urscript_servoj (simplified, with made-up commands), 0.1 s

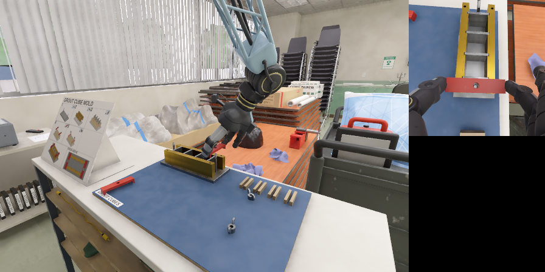R joints 14 50 13 86 27 56 -33, 796 77 979, -8 54 -84, 98 18 2, 93, tips 0 -61 176, 30 100 175, 0 56 178, -30 94 176. Torso joints 580. Camera 338 -356 1220, 65 70 -31, 73 -68 -2
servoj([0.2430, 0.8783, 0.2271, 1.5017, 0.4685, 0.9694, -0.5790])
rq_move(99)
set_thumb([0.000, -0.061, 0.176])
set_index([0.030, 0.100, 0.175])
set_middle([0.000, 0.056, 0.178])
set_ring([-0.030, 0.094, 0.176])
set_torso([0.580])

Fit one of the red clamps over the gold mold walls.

servoj([0.2441, 0.8771, 0.2265, 1.5106, 0.4716, 0.9514, -0.5811])
rq_move(124)
set_thumb([0.000, -0.032, 0.173])
set_index([0.030, 0.099, 0.175])
set_middle([0.000, 0.016, 0.170])
set_ring([-0.030, 0.095, 0.176])
